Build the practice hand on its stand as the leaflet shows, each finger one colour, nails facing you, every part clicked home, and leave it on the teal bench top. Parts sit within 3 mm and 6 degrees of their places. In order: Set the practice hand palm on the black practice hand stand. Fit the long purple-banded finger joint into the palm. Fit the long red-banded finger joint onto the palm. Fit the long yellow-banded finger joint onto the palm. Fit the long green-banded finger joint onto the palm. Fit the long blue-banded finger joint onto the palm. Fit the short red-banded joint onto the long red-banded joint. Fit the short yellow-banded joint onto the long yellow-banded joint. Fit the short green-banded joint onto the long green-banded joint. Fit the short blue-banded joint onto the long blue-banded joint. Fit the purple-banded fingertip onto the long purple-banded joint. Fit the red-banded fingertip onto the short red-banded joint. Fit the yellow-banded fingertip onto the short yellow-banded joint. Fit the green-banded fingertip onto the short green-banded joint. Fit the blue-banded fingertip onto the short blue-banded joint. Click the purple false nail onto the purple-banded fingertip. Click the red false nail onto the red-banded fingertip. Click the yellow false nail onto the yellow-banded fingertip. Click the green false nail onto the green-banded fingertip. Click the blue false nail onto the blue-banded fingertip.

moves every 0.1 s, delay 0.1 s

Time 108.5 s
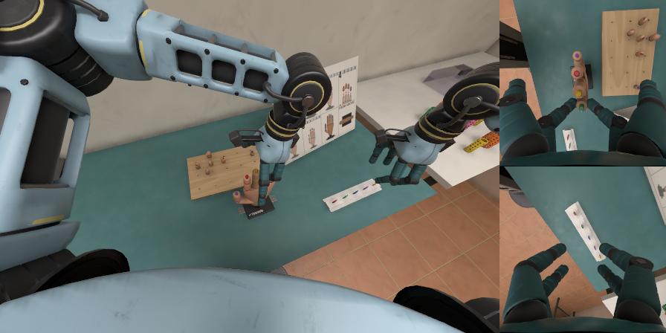C555 R587591310500600500513500599045t519469631i519531631m481531631r481469631e626543245 L505587305475597493476501597112t519584622i519416622m481485631r481513630e444519304

Lm500492499r500507498
Lm500492499r500508499
Lm500495500r500507501
Lm500498501r500505502
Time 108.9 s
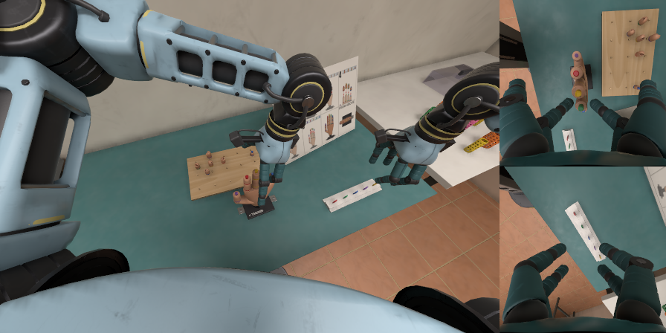C555 R587591310500600500513500599045t519469631i519531631m481531631r481469631e626543244 L505587305475597493476500597112t519584622i519416622m481477630r481520629e444519304

Lm500500501r500502502
hold
Lm500501500
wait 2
L498487499
L498475502500502500500
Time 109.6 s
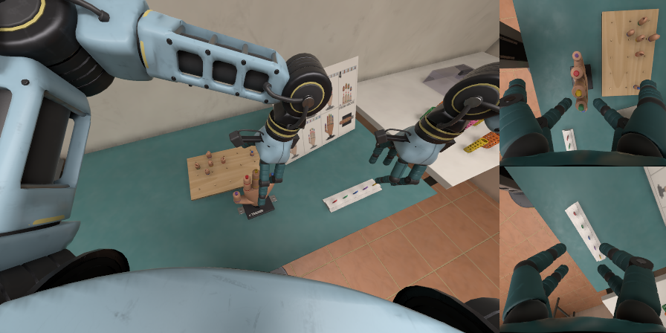C555 R587591310500600500513500599045t519469631i519531631m481531631r481469631e626543244 L505587305475597494476500597112t519584622i519416622m481475631r481524631e444519304

L497469515500506500500
L495474529500510501500
L493491549500516502500
L491512562500520503500
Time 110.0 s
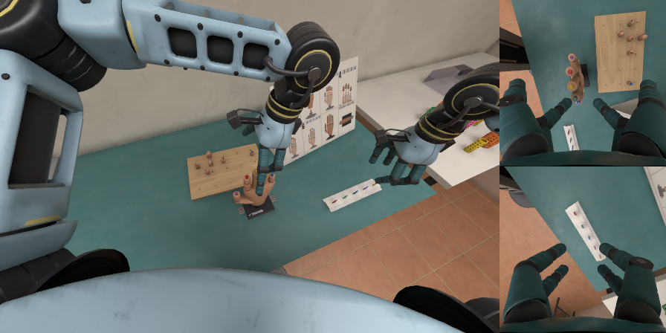C555 R587591310500600500513500599045t519469631i519531631m481531631r481469631e627543245 L504578310475597495482500598112t519584622i519416622m481475631r481524631e443516303

L490532569501524504500
L490544568501527504500
L491551565502528503500
L491555562503528503500
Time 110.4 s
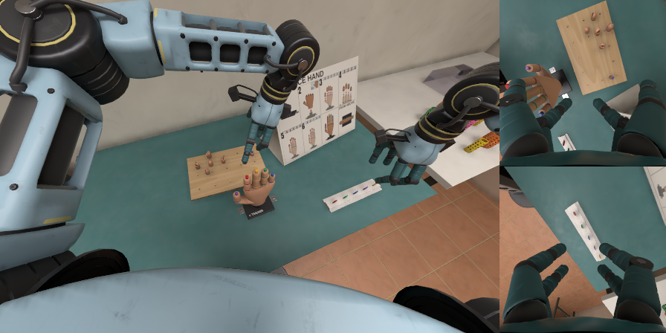C555 R587591310500600500513500599045t519469631i519531631m481531631r481469631e627543244 L501586333470596501509502600112t519584622i519416622m481476631r481524631e446524306

L492559557504527503500
L493561549504525503500
L495559535503521502500
L497553521503516501500
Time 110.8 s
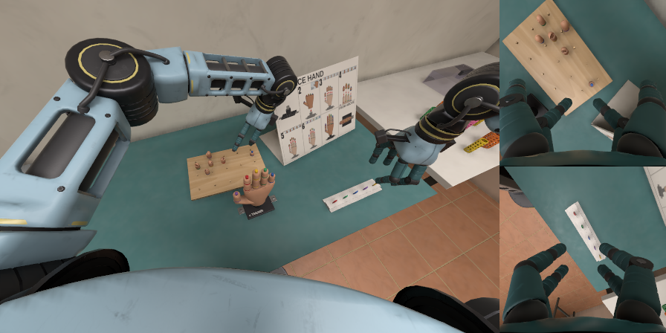C555 R587591309500600500513500599045t519469631i519531631m481531631r481469631e627543244 L499606354469594512540502592112t519584622i519416622m481476631r481524631e451537309

L499542509
L499531502
L500518499
L499509499
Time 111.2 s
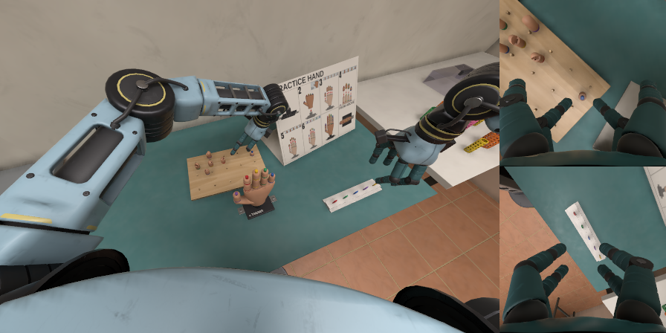C555 R587591309500600500513500599045t519469631i519531631m481531631r481469631e626543244 L498622360469594518552501585112t519584622i519416622m481476631r481524631e454546310

hold
L499500499
hold
L499500499
L499506499
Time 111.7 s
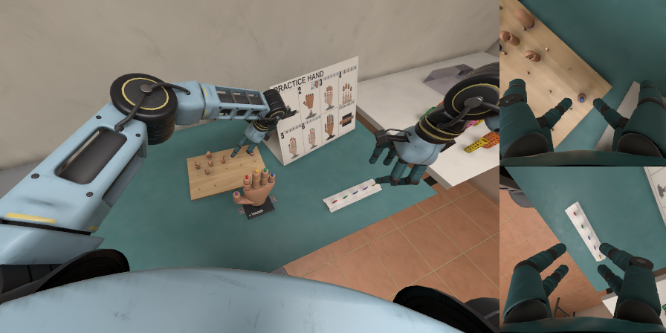C555 R587591309500600500513500599045t519469631i519531631m481531631r481469631e627543244 L498624360470593519552500585112t519584622i519416622m481476631r481524631e454547310

L499512498
L499515498
L499514498
L499512499
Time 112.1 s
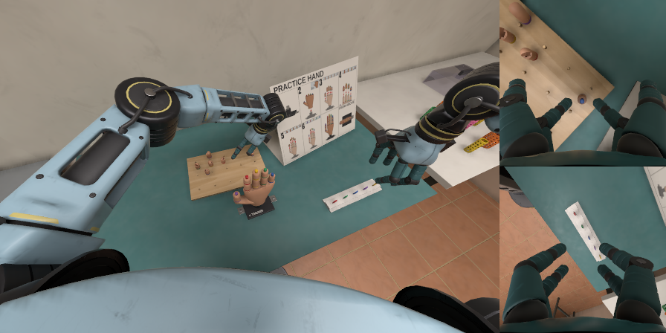C555 R587591309500600500513500599045t519469631i519531631m481531631r481469631e626543244 L498628360470593518552500585112t519584622i519416622m481476631r481524631e455549310

L499510499
L499507499
hold
hold
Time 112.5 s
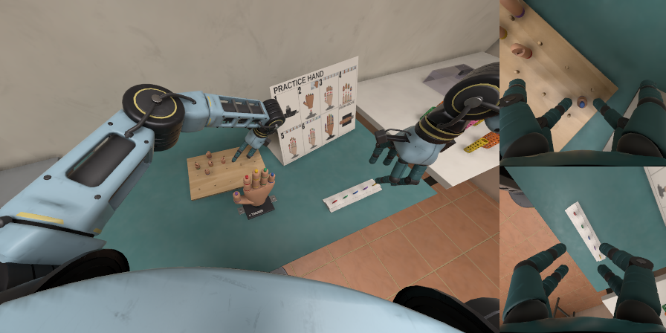C555 R587591309500600500513500599045t519469631i519531631m481531631r481469631e626543244 L498632360470593518552500585112t519584622i519416622m481476631r481524631e456551310

hold
Lm500508500r500493500
Lm500513498r500487498
Lm500513498r500487498
Lm500513497r500487497
